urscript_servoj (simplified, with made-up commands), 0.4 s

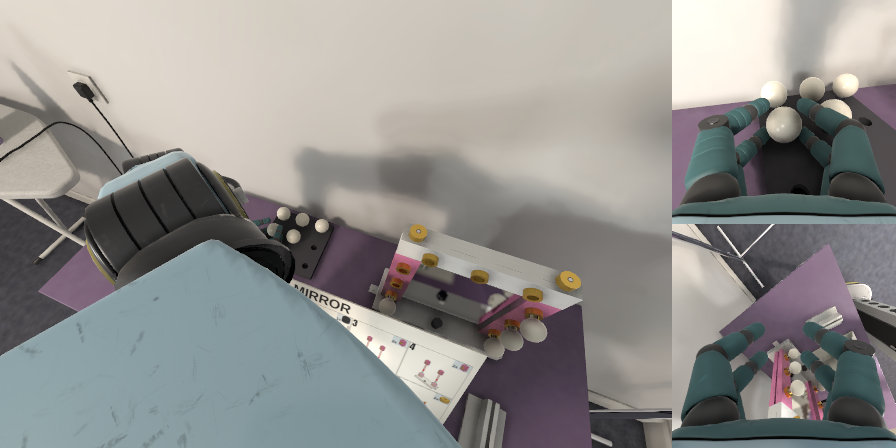R joints 68 57 -64 106 -99 101 50, 463 -260 1058, -1 0 -100, -100 9 0, 39, tips 18 -27 131, 19 28 131, -19 27 131, -19 -27 131. L joints 2 64 -102 73 113 89 85, 228 521 785, 93 29 -23, 30 -95 0, 27, tips 19 21 131, 19 -23 131, -19 -22 131, -19 22 131. Torso joints 792. Base. Head 52 56. Camera 96 57 1480, 34 44 -83, 79 -61 0
right: servoj([1.1900, 1.0017, -1.1140, 1.8531, -1.7296, 1.7551, 0.8813])
right: rq_move(167)
right: set_thumb([0.018, -0.027, 0.131])
right: set_index([0.019, 0.028, 0.131])
right: set_middle([-0.019, 0.027, 0.131])
right: set_ring([-0.019, -0.027, 0.131])
left: servoj([0.0416, 1.1214, -1.7881, 1.2721, 1.9678, 1.5455, 1.4883])
left: rq_move(193)
left: set_thumb([0.019, 0.021, 0.131])
left: set_index([0.019, -0.023, 0.131])
left: set_middle([-0.019, -0.022, 0.131])
left: set_ring([-0.019, 0.022, 0.131])
set_torso([0.792])
set_base([0.000, 0.000, 0.0000])
set_head([0.9089, 0.9781])

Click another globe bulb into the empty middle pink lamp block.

right: set_thumb([0.018, -0.028, 0.131])
right: set_index([0.019, 0.027, 0.131])
right: set_middle([-0.019, 0.028, 0.131])
right: set_ring([-0.019, -0.028, 0.131])
left: rq_move(222)
left: set_thumb([0.019, 0.013, 0.131])
left: set_index([0.019, -0.017, 0.131])
left: set_ring([-0.019, 0.022, 0.130])
set_head([0.9062, 0.9778])
